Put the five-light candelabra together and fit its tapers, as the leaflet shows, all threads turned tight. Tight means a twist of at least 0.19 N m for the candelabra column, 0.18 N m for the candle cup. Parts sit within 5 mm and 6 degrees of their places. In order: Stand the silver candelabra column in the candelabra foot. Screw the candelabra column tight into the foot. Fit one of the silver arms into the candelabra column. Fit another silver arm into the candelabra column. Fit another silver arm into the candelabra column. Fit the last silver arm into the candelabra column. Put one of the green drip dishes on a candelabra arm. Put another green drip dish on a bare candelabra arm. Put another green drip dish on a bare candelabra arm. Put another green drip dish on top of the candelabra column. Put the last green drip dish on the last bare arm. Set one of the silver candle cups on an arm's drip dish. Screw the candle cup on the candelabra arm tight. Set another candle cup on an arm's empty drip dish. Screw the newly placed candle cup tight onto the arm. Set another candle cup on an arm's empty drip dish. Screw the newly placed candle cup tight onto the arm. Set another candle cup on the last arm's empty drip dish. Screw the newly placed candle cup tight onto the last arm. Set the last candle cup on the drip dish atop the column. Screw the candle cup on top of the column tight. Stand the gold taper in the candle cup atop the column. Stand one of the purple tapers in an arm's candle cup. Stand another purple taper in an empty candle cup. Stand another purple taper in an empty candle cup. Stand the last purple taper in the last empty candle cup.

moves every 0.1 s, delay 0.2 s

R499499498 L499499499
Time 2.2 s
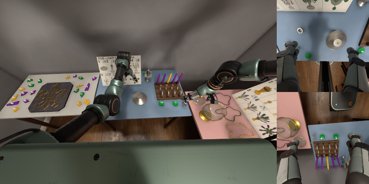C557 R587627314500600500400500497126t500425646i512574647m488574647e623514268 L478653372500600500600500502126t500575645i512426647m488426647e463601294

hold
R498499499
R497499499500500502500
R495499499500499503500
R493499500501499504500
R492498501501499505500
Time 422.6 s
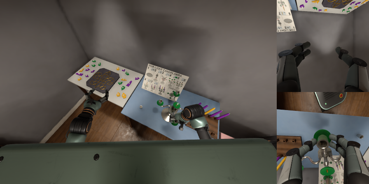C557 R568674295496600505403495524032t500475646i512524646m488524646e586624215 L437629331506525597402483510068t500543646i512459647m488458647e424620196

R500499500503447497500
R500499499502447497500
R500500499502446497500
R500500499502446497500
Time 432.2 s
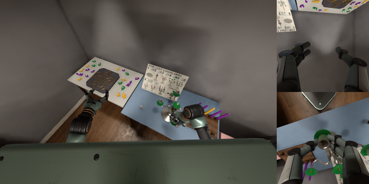C557 R568674296496600505430493571019t500482644i512518645m488517645e586624215 L437629331506525597402483510068t500543646i512459647m488458647e424620196

R500499500499525501500
R500500500499523502500
R500500500499522502500
R500500500499522501500
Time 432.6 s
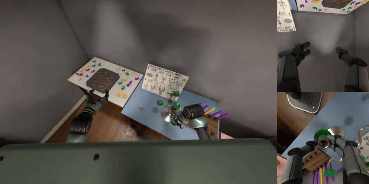C557 R568674296496600505467494594019t500482644i512518645m488517645e586624215 L437629331506525597402483510068t500543646i512459647m488458647e424620196

R500500500499522501500
R500500500499523501500
R501499500499523501500
R500499500499523502500
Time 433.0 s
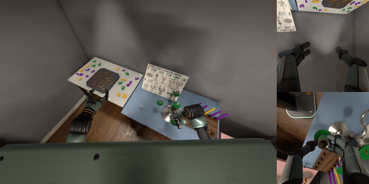C557 R568675296496600505499495600019t500482644i512518645m488517645e586624215 L437629331506525597402483510068t500543646i512459647m488458647e424620196

R500500500499522502500
R500500500499523501500
R500500500499523501500
R500500500499523502500
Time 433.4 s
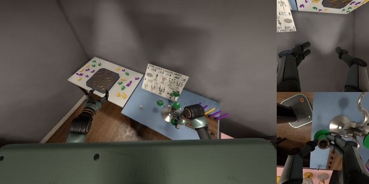C557 R568675296495600505531496595019t500482644i512518645m488517645e587624215 L437629331506525597402483510068t500543646i512459647m488458647e424620196

R500500500499523502500
R500500500499521501500
R500500500499516501500
R500499500499511501500
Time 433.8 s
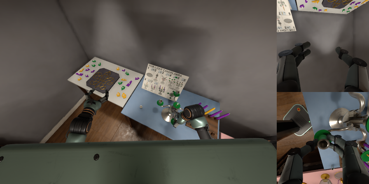C557 R568675296495600506561498579019t500482644i512518645m488517645e587623215 L437629331506525597402483510068t500543646i512459647m488458647e424620196

R501499500500508501500
R500500500500497500500
hold
hold
